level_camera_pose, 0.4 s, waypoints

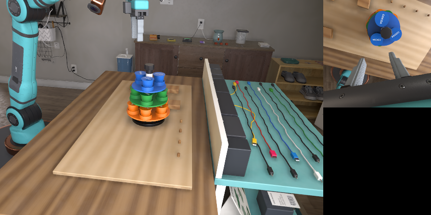R -82 154 866, 1 100 0, 39 0 -92, 51. Camera 492, 2 45 89, 100 -4 0
R480538466501600500539500408051

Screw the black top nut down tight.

done
